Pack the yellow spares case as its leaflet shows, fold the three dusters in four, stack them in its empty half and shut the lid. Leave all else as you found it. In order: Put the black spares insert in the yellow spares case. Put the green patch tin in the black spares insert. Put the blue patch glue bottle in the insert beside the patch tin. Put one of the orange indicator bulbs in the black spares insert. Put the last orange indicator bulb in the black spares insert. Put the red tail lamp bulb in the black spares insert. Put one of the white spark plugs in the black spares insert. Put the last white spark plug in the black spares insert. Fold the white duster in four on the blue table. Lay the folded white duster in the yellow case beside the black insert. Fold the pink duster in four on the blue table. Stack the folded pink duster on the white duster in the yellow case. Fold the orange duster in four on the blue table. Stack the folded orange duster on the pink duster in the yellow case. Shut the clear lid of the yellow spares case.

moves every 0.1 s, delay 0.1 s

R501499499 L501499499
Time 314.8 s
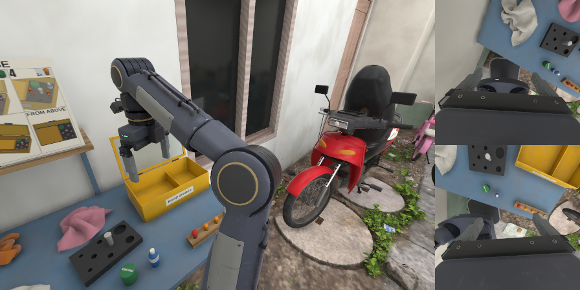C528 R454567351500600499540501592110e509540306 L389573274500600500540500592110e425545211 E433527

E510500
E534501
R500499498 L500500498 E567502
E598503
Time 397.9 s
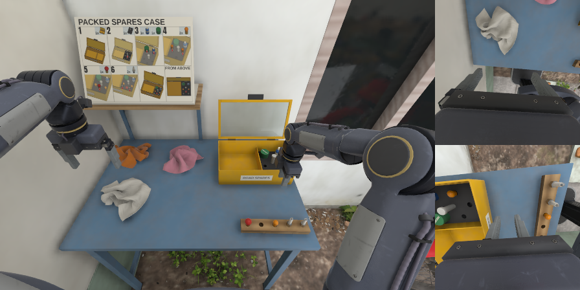C542 R560642356501600500500500400031e567541288 L412595338500600500600500500110e420534260 E500541

R489506462
R489506462
R488506460
R488506462
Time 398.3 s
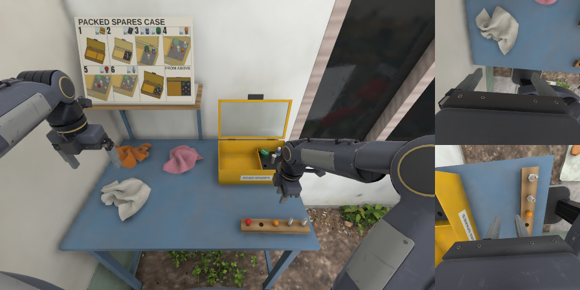C542 R554645339501600500500500400031e568537278 L412595338500600500600500500110e420534260 E500541

R490508464
R494518477
R498526493
R500519499
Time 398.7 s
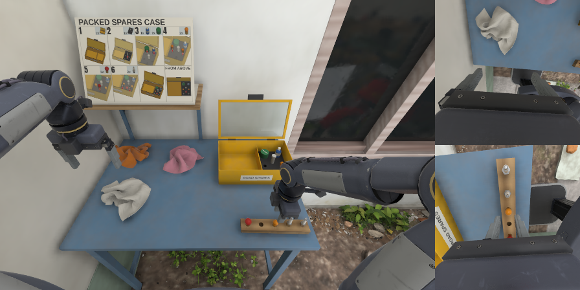C542 R551652327501600500500500400031e567536278 L412595338500600500600500500110e420534260 E500541

hold
hold
hold
R500501500
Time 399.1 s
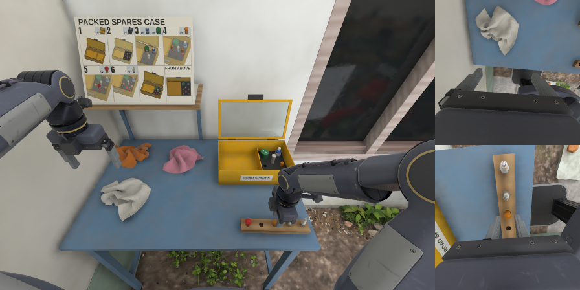C542 R551655327501600499500499400031e567537279 L412595338500600500600500500110e420534260 E500541

R500504500501499501500
R501506499
R501508499
R501509499
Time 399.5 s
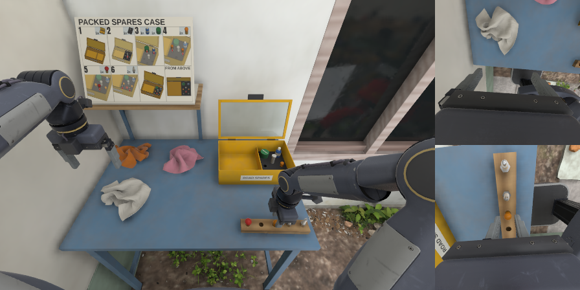C542 R551657327500600500501500400031e567537281 L412595338500600500600500500110e420534260 E500541

R501509499
R501508499e502504508
R500508499
R501507498
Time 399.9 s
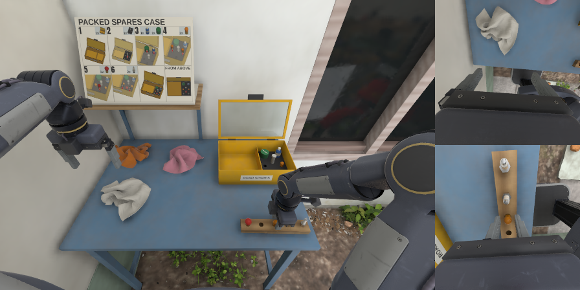C542 R551661327500600500501500400031e567539284 L412595338500600500600500500110e420534260 E500541

R500504499
R500501499
hold
hold
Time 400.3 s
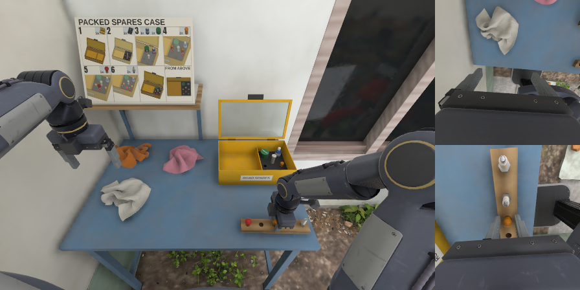C542 R551663327500600500501500400031e567539285 L412595338500600500600500500110e420534260 E500541

hold
R500500500500499500496
hold
hold
hold
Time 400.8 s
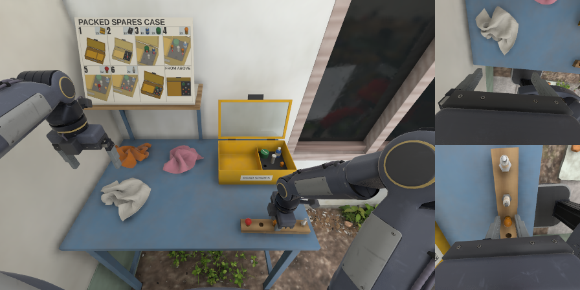C542 R551663327500600500501500400027e566539285 L412595338500600500600500500110e420534260 E500541

R501499499500500501496
hold
R500500499500501500496
hold
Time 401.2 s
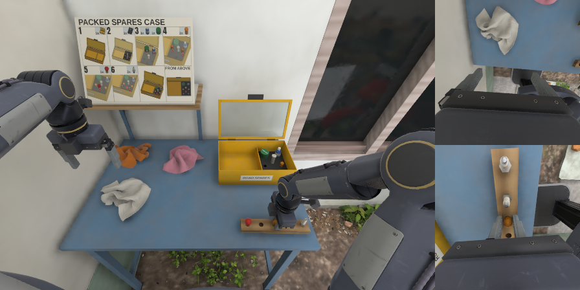C542 R551663327499600500501500400019e567539285 L412595338500600500600500500110e420534260 E500541

R500499499500500500496
hold
R500500499500500500496
R500500499
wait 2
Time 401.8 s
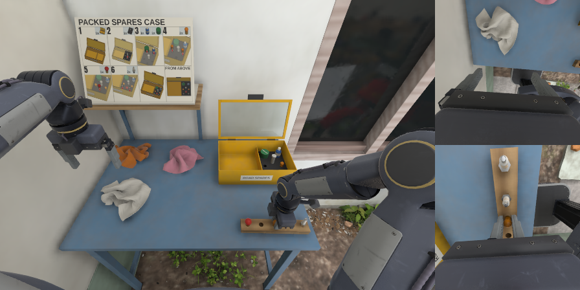C542 R551663327499600500501500400018e567539285 L412595338500600500600500500110e420534260 E500541

R501493499
R501486499501500500500
R501484499
R501484500500500499500
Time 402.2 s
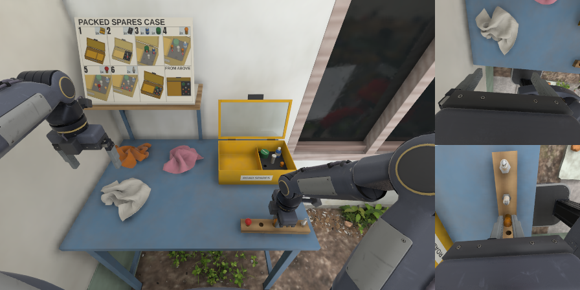C542 R551658327499600501501501400018e568538281 L412595338500600500600500500110e420534260 E500541

R501476511
R501469522
R501466526
R501468527
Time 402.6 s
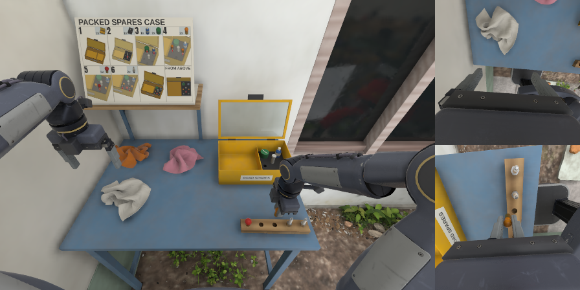C542 R552646335500600500501500400018e568536277 L412595338500600500600500500110e420534260 E500541

R502477531
R503488536
R503493539
R504494539
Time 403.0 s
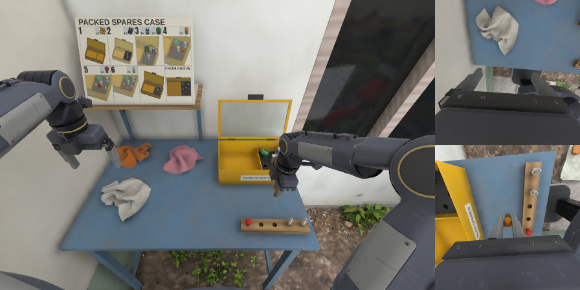C542 R553639351500600500501500400018e566539285 L412595338500600500600500500110e420534260 E500541

R504493538
R503493538
R503493539
R503493539
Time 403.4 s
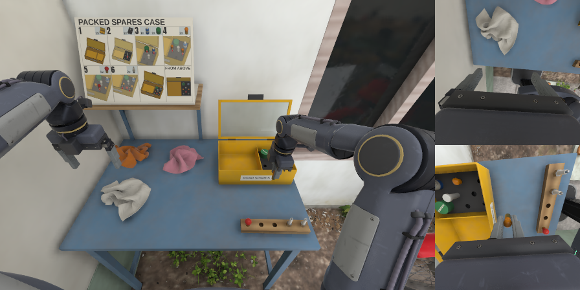C542 R554636368500600500501500400018e564545297 L412595338500600500600500500110e420534260 E500541

R503496536
R503501534
R502502533
R502502534
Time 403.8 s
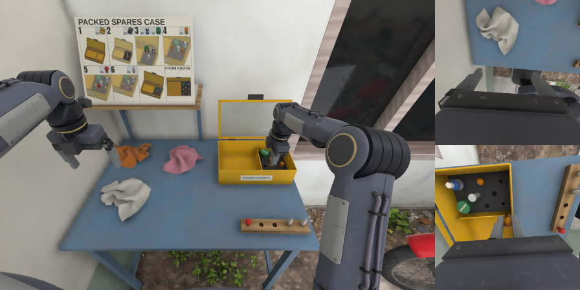C542 R555636384500600500501500400018e561555309 L412595338500600500600500500110e420534260 E500541

R502502534
R502503532500501500500
R501509521
R501516510
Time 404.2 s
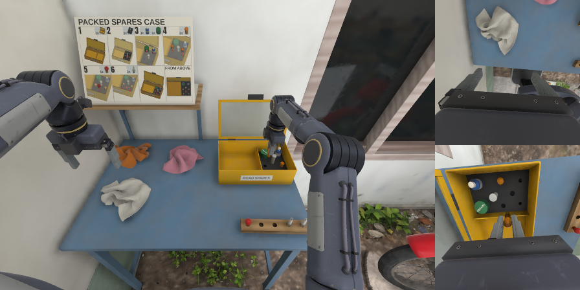C542 R556638397500600499501499400018e558568319 L412595338500600500600500500110e420534259 E500541

R501518505
R500518504501500500500
R500516502
R501512500
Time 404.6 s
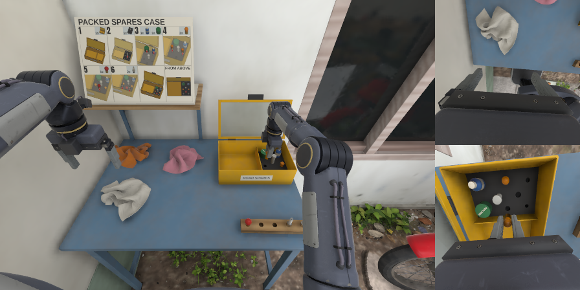C542 R556646399500600500501500400018e558572322 L412595338500600500600500500110e420534259 E500541

R501511499
R500511499
R500511499
R500510499
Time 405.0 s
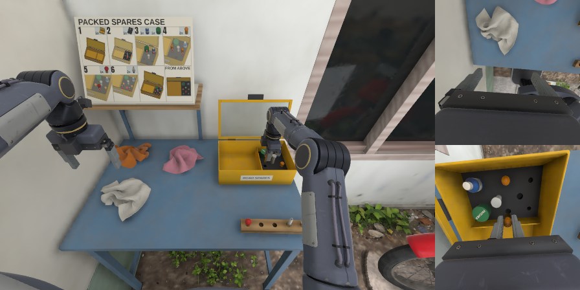C542 R556652399500600500500500400018e558573323 L412595338500600500600500500110e420534259 E500541

R500508499
R500504499
R500502499
hold
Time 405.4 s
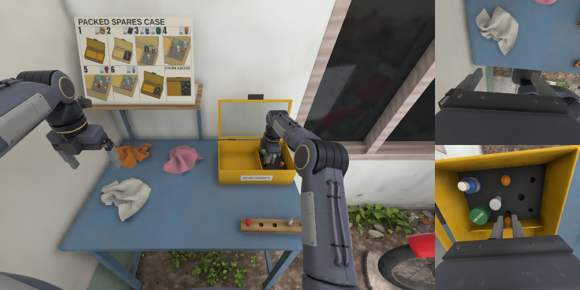C542 R556654399500600500500500400018e558574323 L412595338500600500600500500110e420534259 E500541

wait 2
R500499498
R500500498
R500501498
R501501498
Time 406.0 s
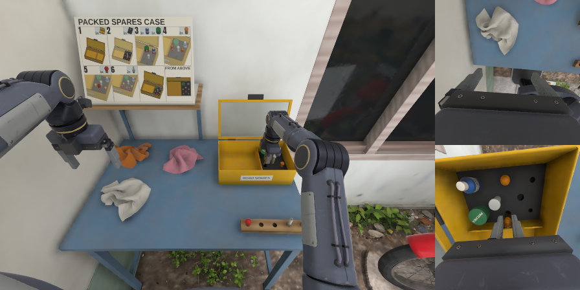C542 R556655399500600500500500400018e558574323 L412595338500600500600500500110e420534259 E500541

R501502498
R500503499
R500504499
R500504499
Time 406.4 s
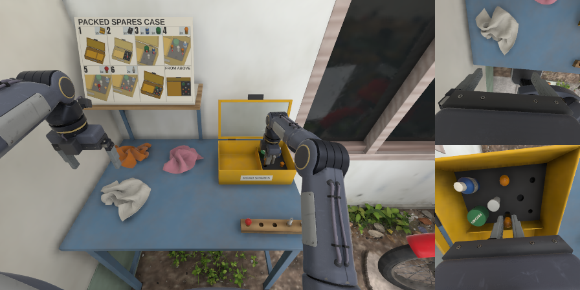C542 R556656399500600500500500400018e558574323 L412595338500600500600500500110e420534259 E500541

R500504499
R500504499
R501504499
R500503498
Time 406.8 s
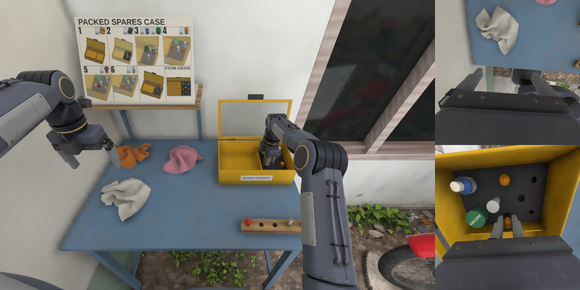C542 R556658399500600501500501400018e558575324 L412595338500600500600500500110e420534259 E500541

R500502499
hold
hold
hold
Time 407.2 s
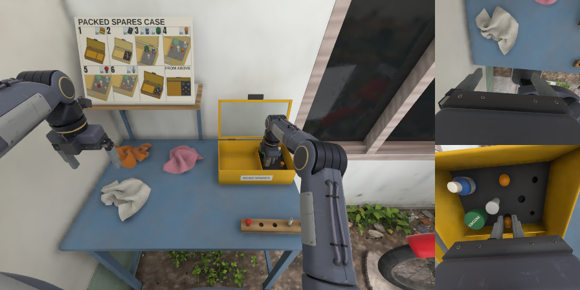C542 R556659399500600500500500400018e558576324 L412595338500600500600500500110e420534259 E500541

R500501499
R500503499
R500504498
R501504499
R501503499
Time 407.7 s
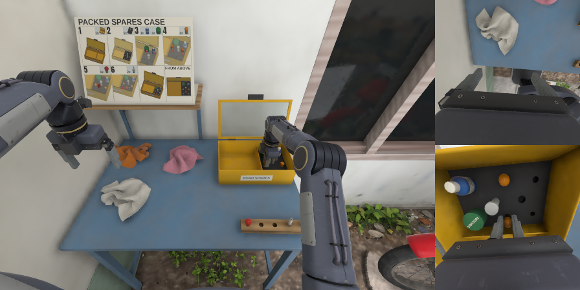C542 R556661399500600501500501400018e558576324 L412595338500600500600500500110e420534259 E500541

R500503499
R500504499
R500504499
hold
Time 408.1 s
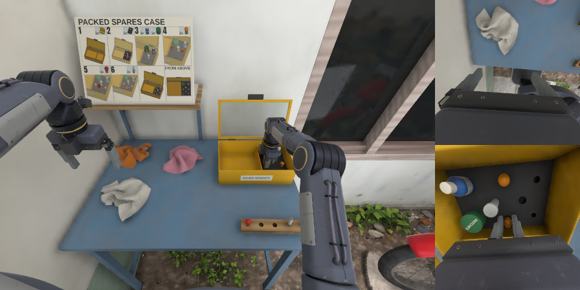C542 R556662399500600501500501400018e558577325 L412595338500600500600500500110e420534260 E500541

hold
R500501499500500500510
R500500499500500500509
R500499499
hold
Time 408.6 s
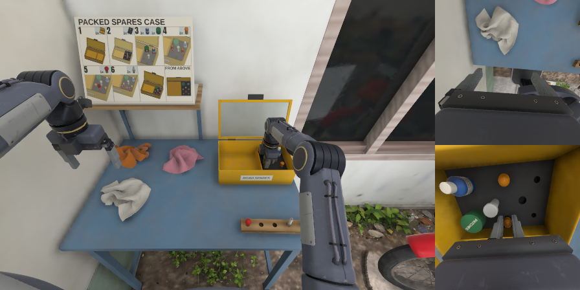C542 R556662399500600500500500400028e558577324 L412595338500600500600500500110e420534260 E500541

hold
hold
hold
hold
